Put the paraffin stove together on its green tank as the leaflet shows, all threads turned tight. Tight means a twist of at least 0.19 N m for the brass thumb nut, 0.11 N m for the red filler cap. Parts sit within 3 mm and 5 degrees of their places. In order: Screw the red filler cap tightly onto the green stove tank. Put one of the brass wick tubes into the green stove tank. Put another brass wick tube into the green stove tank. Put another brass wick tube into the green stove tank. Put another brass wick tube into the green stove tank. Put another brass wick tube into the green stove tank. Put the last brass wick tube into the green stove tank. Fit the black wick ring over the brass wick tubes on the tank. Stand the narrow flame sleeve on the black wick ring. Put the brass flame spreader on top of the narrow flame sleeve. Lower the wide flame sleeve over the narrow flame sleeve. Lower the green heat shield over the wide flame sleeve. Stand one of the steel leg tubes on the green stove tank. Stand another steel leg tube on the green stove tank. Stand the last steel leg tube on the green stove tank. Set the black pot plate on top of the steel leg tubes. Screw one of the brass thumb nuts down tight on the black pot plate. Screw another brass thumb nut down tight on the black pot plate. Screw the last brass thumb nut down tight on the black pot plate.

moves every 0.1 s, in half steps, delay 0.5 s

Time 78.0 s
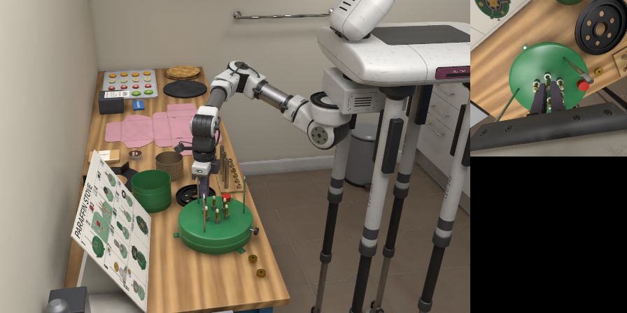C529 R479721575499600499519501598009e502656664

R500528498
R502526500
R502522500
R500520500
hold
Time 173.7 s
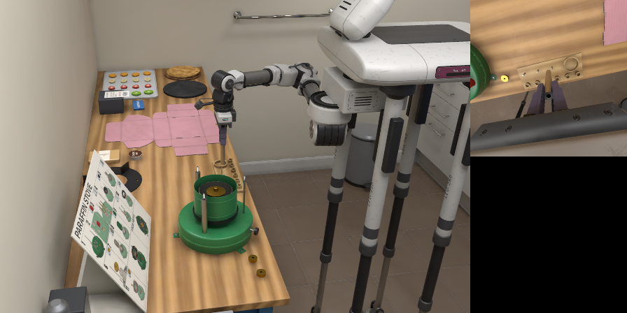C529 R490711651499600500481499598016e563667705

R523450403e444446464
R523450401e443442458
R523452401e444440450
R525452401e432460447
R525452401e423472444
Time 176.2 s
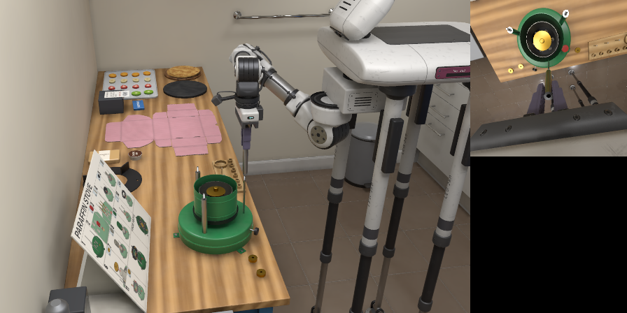C529 R510679577499600499481500598016e511641666

hold
hold
R500508500
R500514500
R500520500
R500520500
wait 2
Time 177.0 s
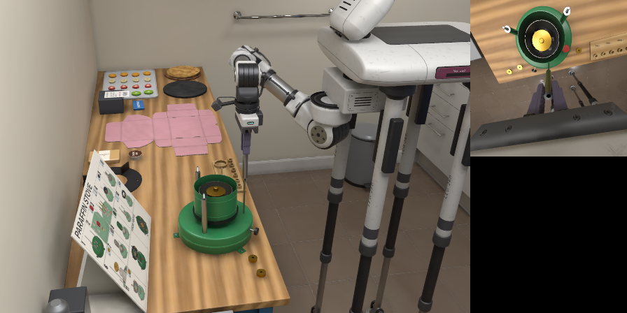C529 R510681577499600499481500598016e510642666

R500500500
hold
hold
R500520500
R500542500
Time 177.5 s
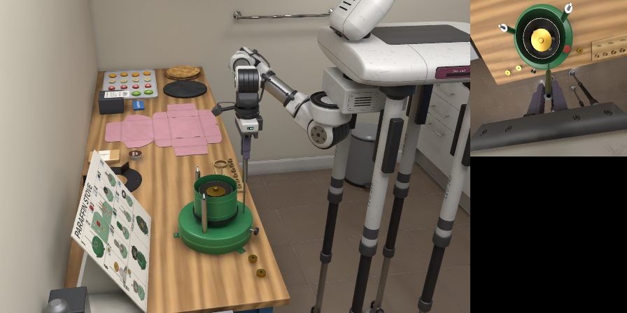C529 R510685577499600499481500598016e510644666

R500564500
R500572500e493522507
R500576500
R500574500
R500570500
R500562500
R500546500
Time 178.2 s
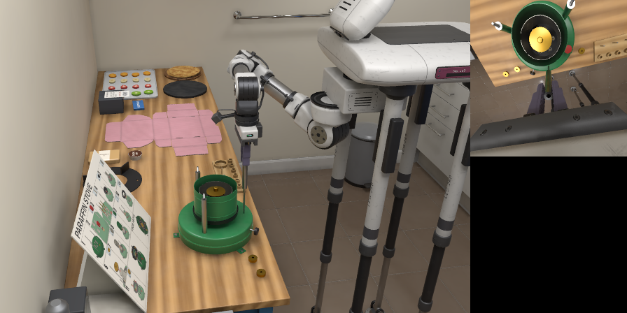C529 R510695577499600499481500598016e508648667

R500528500
R500512500
hold
hold
R500502500500500498540
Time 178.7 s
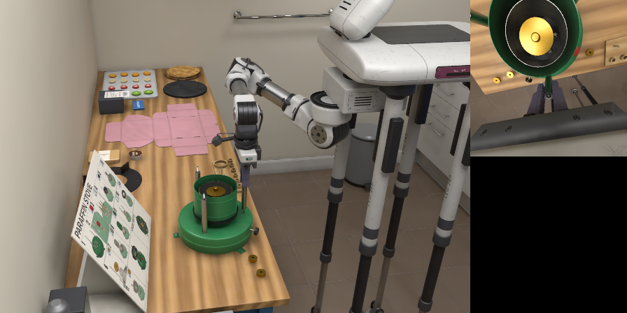C529 R509712577499600499481500598016e506655668

R500502500500500498540
R500502500500500500540
R500502500500500500540
R500502500500500500540
R500500500500500500540
hold
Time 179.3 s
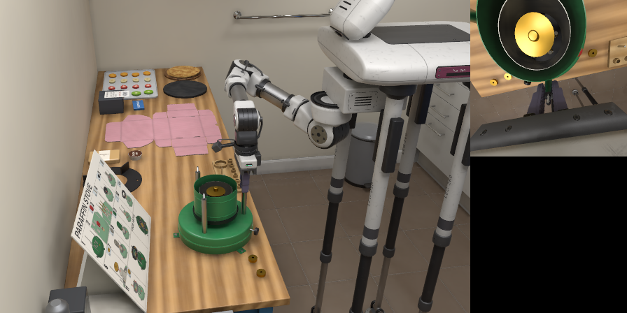C529 R509714577500600499481501598016e506655668

hold
hold
hold
hold
hold
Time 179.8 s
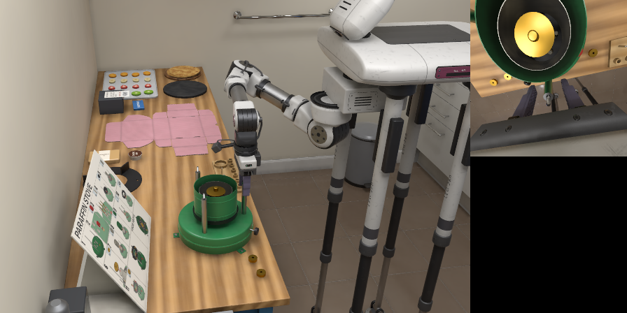C529 R509715577499600499481501598055e505655668

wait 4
R500488500
R500468500
R498444502
R494426505500504500500
R473424513500518500500
R445436528500540500500
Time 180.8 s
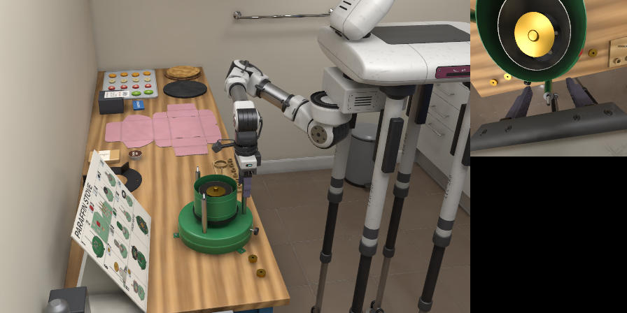C529 R509714577499600499481501598068e506655668

R418458541500558498500e537474526
R401482549500568498500
R395504552500574500500
R395518552502574502500e502524518
R395526552502574502500e493532513
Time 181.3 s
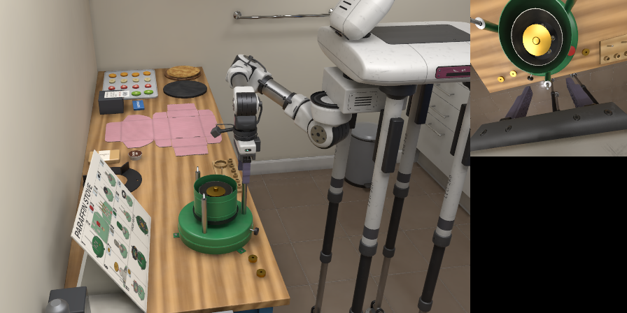C529 R506699578499600499489501599068e510649670

R397532550500572500500
R395532552500572500500
R397532550500572502500
R397534550500572502500
R397534550500572502500
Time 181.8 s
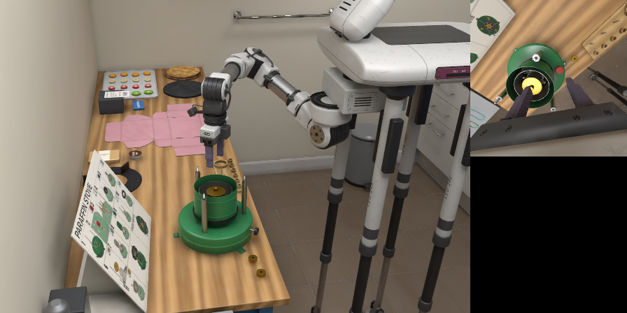C529 R482697590500600500547501588068e514650675

R397534550500572502500
R397534550500572502500
R397534548500572502500
R397534548500572500500
R397538548502572500500
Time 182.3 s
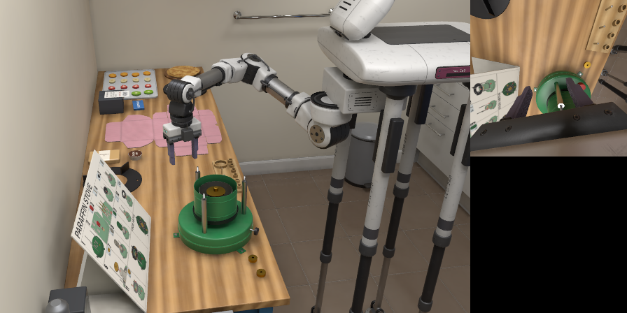C529 R455705603500600499590501543068e512653674

R399542548502570502500
R403550547500568502500
R404556545500566502500
R414570540500560502500
R425582533502552502500
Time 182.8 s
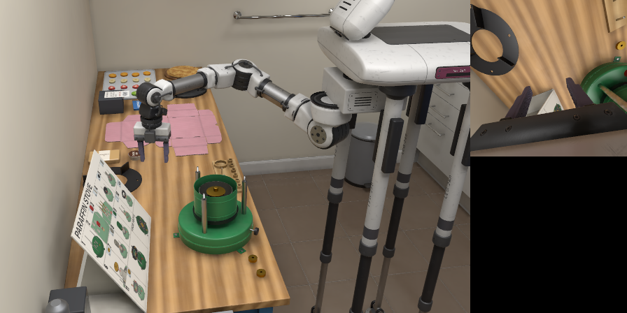C529 R430713616500600499598500482068e504657666

R446584524502538502500
R467574512500522502500
R484552504500508502500
R494526499
hold
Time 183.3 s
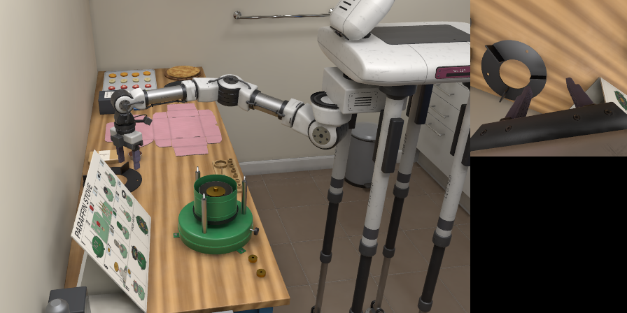C529 R406726627500600499573500432068e493669652

hold
hold
R501522492500504500500
R503544488500508500500
R503556488
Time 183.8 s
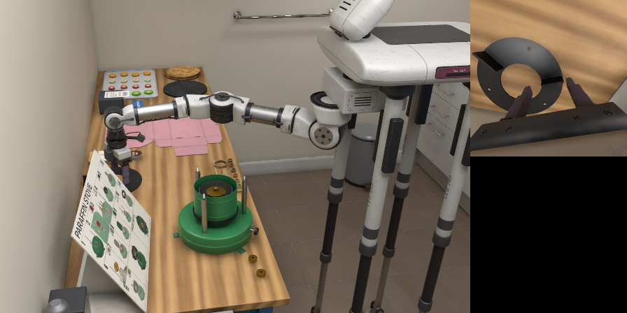C529 R400739630499600499563500422068e490676646

R502548496
R500528498
hold
R500500500
hold
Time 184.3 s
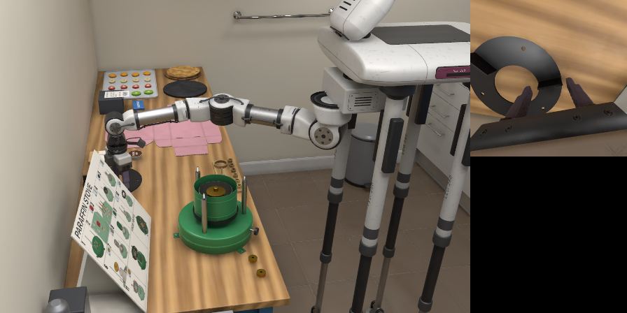C529 R401745628499600499560500420068e490678646

hold
R500500500500500500460
R500500500500500500460
R500500500500500500460
hold
hold
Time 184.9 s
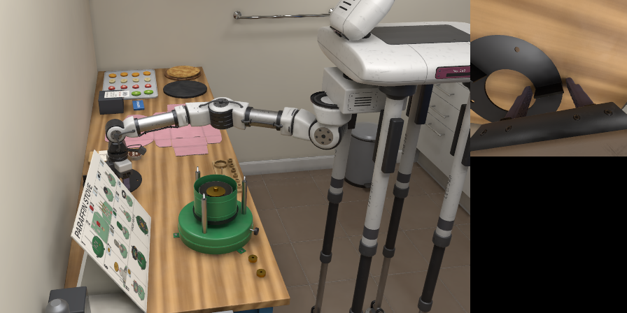C529 R401750628499600499560500420068e490681646

R500500500500500500460
R500500500500500500490
R500500500500500500490
R500486500500500500490
R502462498
R506428495
R513400490502500502500
R524386483
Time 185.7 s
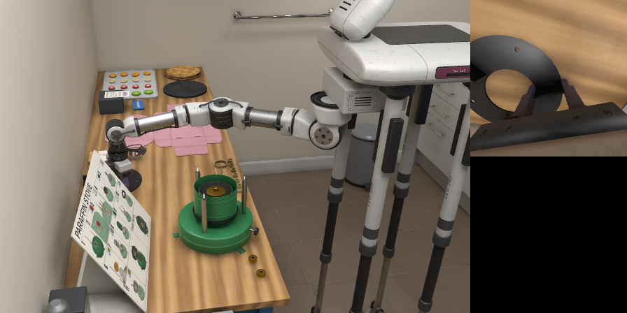C529 R401750628499600499560500420050e490681646

R537388474
R550400464
R563412455502498500500
R575424447
R582434442500496500500
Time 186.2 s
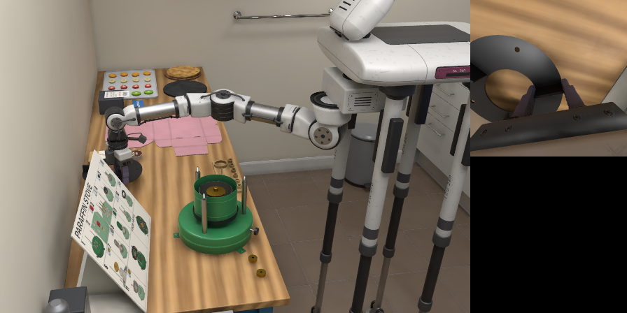C529 R403732626499600499560500420050e492671650

R586446438
R589456434
R593464433502498500500e525470521
R595466433e518486520
R593468431500496500500e516486514
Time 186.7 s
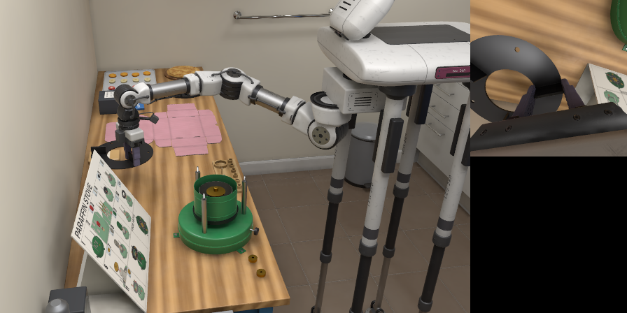C529 R420712615499600500561500421050e500656659

R593468431e509494509
R593468431e502500504
R593468433
R593468431500498500500
R595468431500496500500
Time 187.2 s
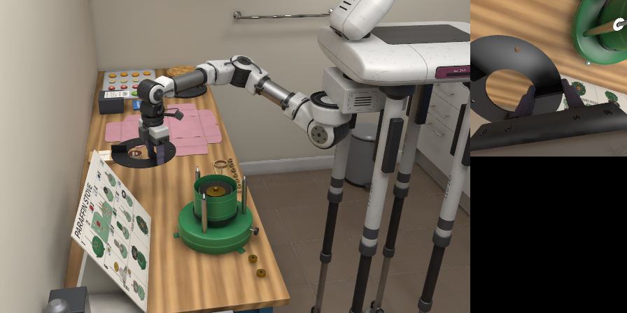C529 R440703600499600500562500422050e505650664

R595468431e487498477
R595470431e481504472
R593474429500498500500
R595480429502496502500
R595492431e472502451
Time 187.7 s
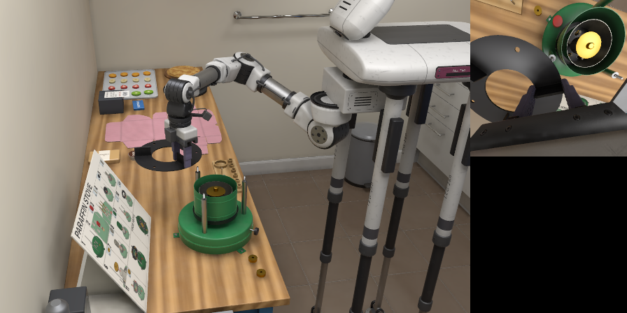C529 R466695582499600499564500423050e507646664

R591508433500496500500e466516450
R573528447e471520457
R547540467e485508472
R522536485
R506520495
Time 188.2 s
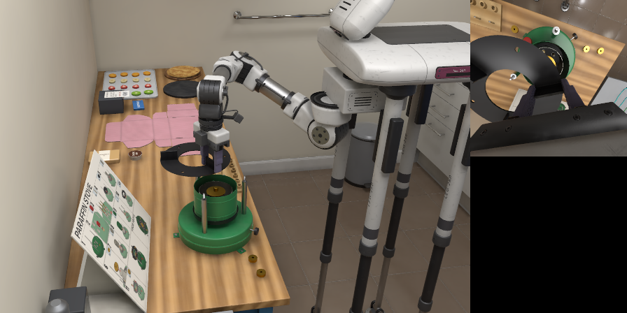C529 R490690565499600500565501424050e502644655

hold
R500498500
R500496500502500502500
R500498500
R500508500
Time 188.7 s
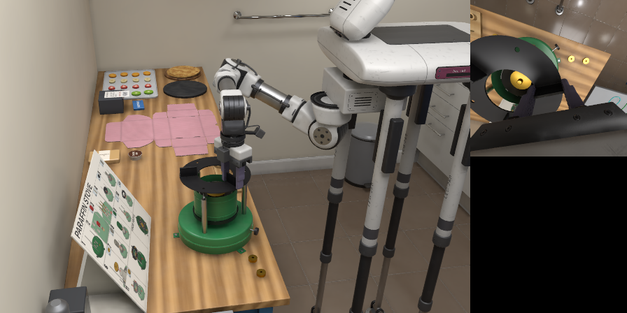C529 R501698557500600499566499425050e498648649

R502518502502500502500
R502520502
R500516502
hold
hold
R500498500
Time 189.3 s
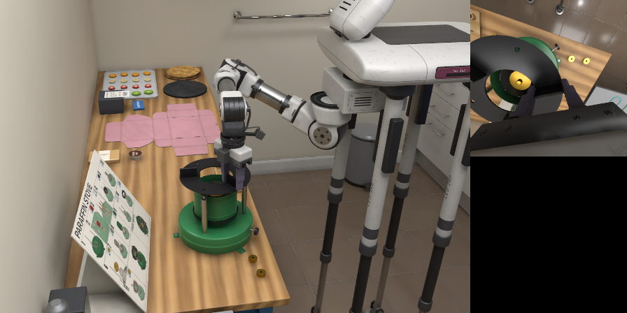C529 R501699557500600499566499425050e497649649

hold
hold
R500504500
R500510500
R500516500
R500514502
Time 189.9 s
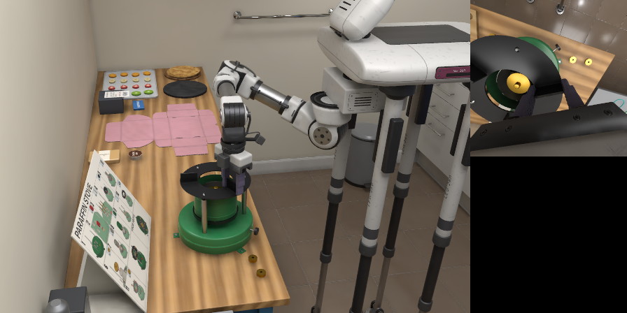C529 R501702558500600499566500425050e497649649

R500508502
R500506500
hold
hold
hold
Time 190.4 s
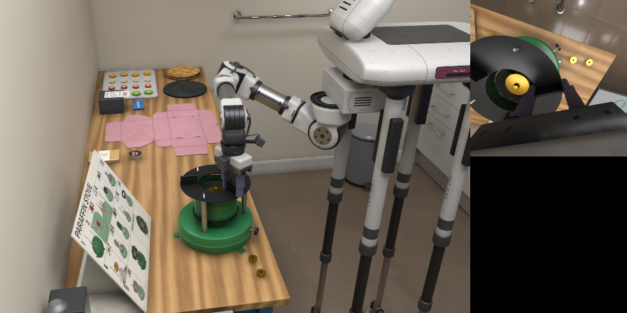C529 R501704557500600499566500425050e497650649

R500500502
R500496502
hold
hold
R500498500
R500500500
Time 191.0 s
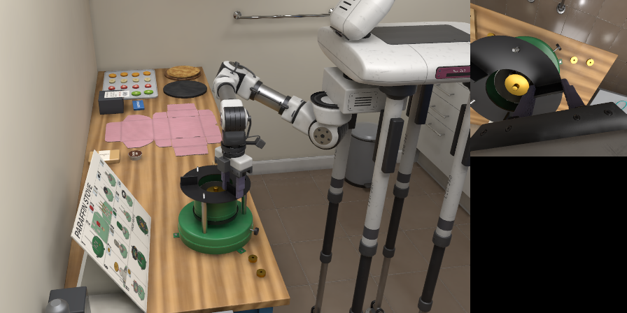C529 R501705557499600500566501425050e497650648

R500504500
R500506502
hold
hold
R498502498
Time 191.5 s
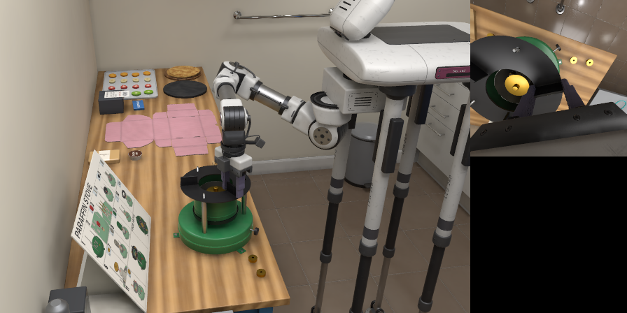C529 R501705558500600499566500425050e497650649

R498500496500498502500
R500500500500500502500
R503500506500502502500
R501500506
R496500502
R500500500502500500500
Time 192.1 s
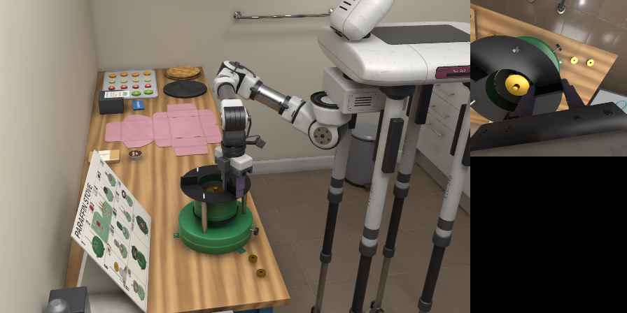C529 R501705557499600500566500425050e497650648

R504500498502498500500
hold
R500500500
R498502502
R498506500
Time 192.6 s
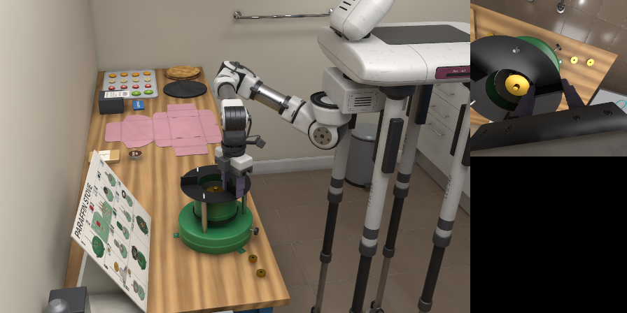C529 R501705558499600499566500425050e497650649

hold
R500506500
R500506500500502500500
hold
hold
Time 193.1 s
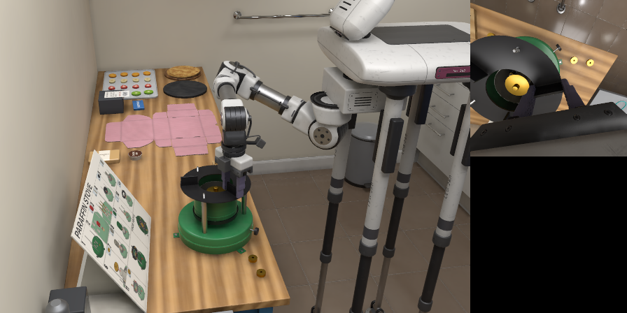C529 R501705558499600500566500425050e497650649

R500506500500500500500
R498504500
R496502496500498500500
R498500498
R504500504500502500500
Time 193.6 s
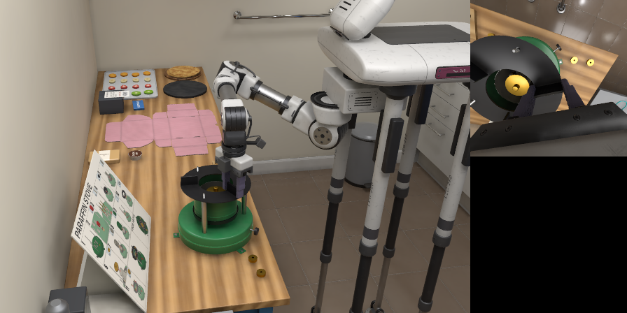C529 R501705558499600500566501425050e497650648

R505500507
R499500506
R496500502
R502500498502498502500
R504500496
R502500498
R498502502500502500500
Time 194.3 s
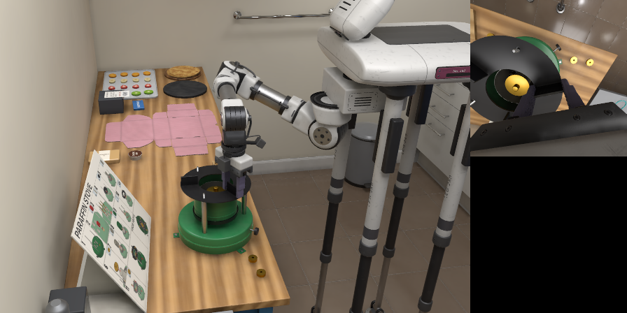C529 R501705558499600499566500425050e497650649

R498504502
hold
R500506500
hold
hold
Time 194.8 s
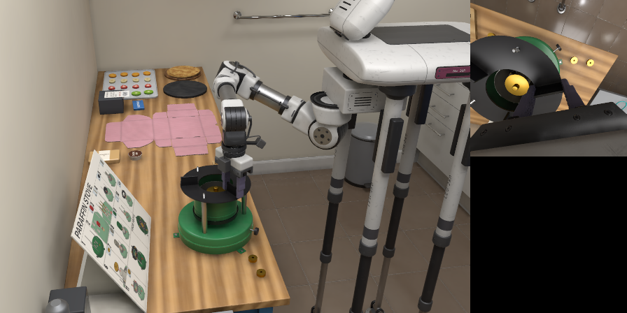C529 R501705558499600500566501425050e497650649

R498488500
R498472500
R500460500
R502462500
R500476500
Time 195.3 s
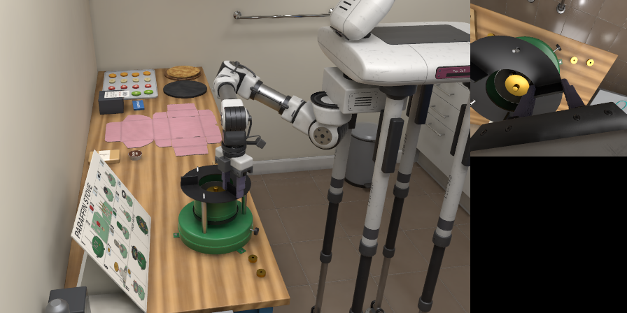C529 R501705558499600500566501425050e497650649

R498490500
hold
hold
hold
hold
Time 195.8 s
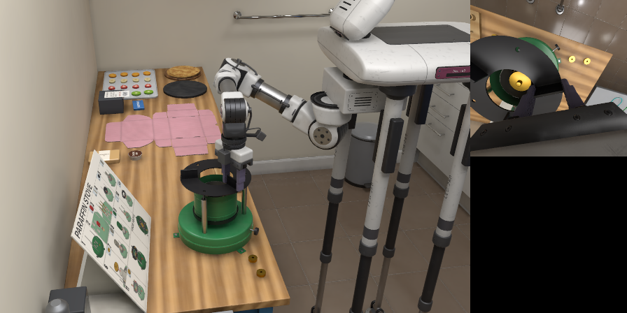C529 R501698558499600499566500425050e498647649

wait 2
R500506500
R500514500
R500518502
R500514502
hold
R500502500
hold
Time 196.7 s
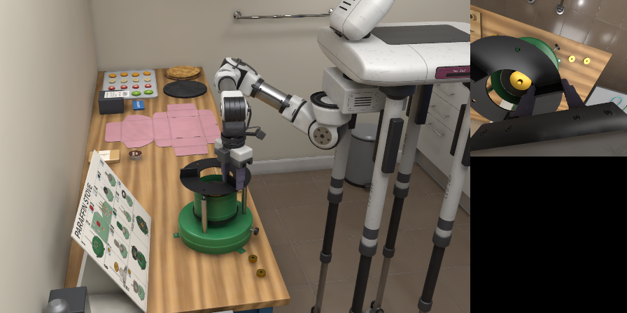C529 R501699557499600499566500425050e498648649

R500498500
hold
R500500500
R500508500
R500514500
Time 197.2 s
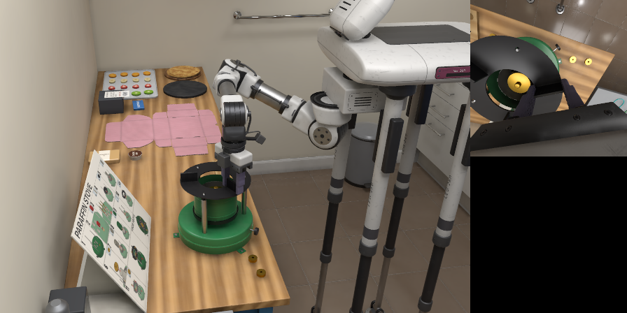C529 R501702558499600499566500425050e498649649

R500516500
R500512502
hold
hold
hold
hold
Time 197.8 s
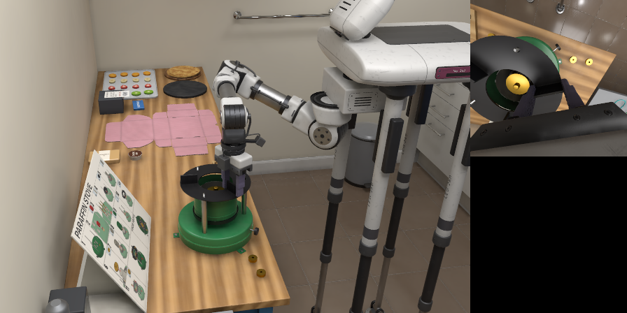C529 R501704557499600499566500425050e497649649

R500504500500500500518
hold
hold
hold
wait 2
R500490500
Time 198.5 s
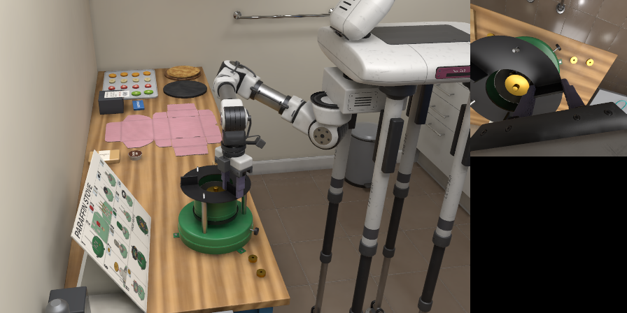C529 R501705558499600500566500425057e497650649

R500474500
R500456500
R500444500
R498442500e506484497
R500448500
R500464500
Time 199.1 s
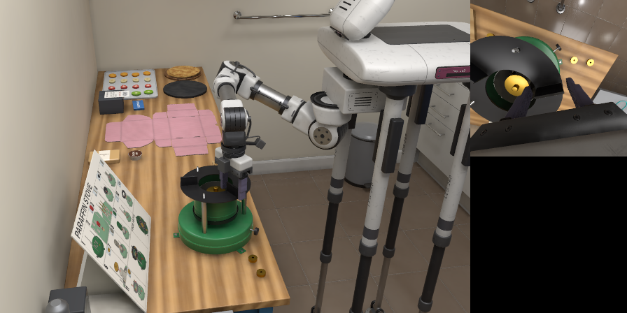C529 R501705558499600500566500425068e497650649

R500482500
hold
R500500500
hold
B499500500
